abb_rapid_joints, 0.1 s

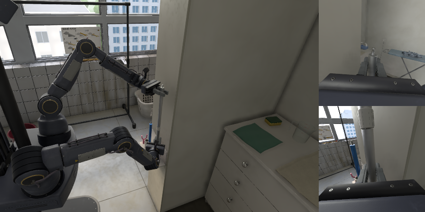R joints -14 97 -15 54 -61 -62 27, 639 161 810, 39 92 -9, 92 -39 0, 19. L joints 10 35 0 89 -87 -57 46, 643 130 1163, 60 -80 1, -80 -60 0, 19. Torso joints 545. Base. Camera 344 -795 1715, 24 80 -55, 97 -24 7
T_ROB_R: MoveAbsJ [-14.2,96.6,-14.8,54.3,-60.8,-61.7,26.7], vmax, fine, tool0;
T_ROB_R: g_MoveTo 19.1;
T_ROB_L: MoveAbsJ [10.0,35.3,0.5,89.3,-86.9,-57.4,45.9], vmax, fine, tool0;
T_ROB_L: g_MoveTo 18.8;
Set_torso [545.4];
Set_base [0.0,0.0,0.0];

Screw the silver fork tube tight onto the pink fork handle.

T_ROB_R: MoveAbsJ [-12.9,99.7,-18.6,44.7,-70.7,-66.7,37.5], vmax, fine, tool0;
T_ROB_R: g_MoveTo 11.3;
T_ROB_L: MoveAbsJ [11.0,39.7,-0.5,79.5,-98.5,-67.7,55.8], vmax, fine, tool0;
T_ROB_L: g_MoveTo 9.0;
Set_base [0.0,0.2,0.0];
